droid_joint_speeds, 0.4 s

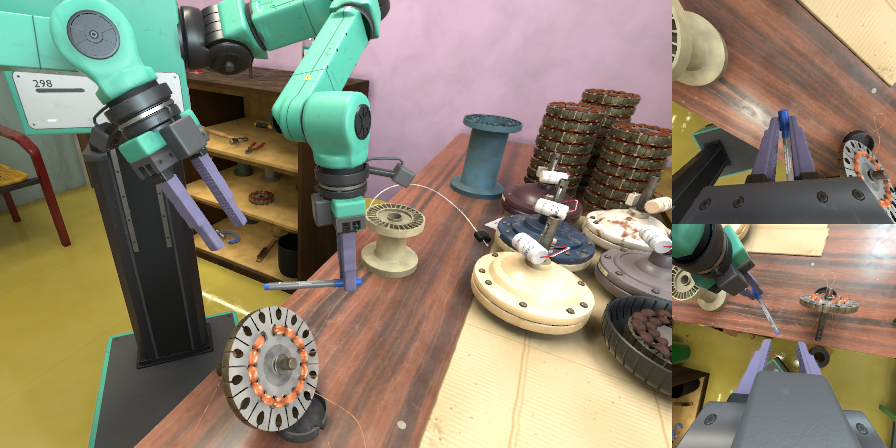R joints 95 18 -95 113 80 -60 55, 419 141 174, 17 43 -89, 70 -68 -20, 38. L joints -44 123 22 120 91 -57 -49, 437 306 74, 7 9 -99, 98 -17 5, 14. Torso joints 686. Camera 840 109 402, -81 35 -47, 37 93 5

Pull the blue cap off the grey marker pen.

[-0.23, 0.07, -0.15, 0.14, -0.43, 0.41, -0.32, 0.53, 0.08, -0.02, 0.06, 0.03, 0.04, -0.01, -0.56, 1.00, 0.000]
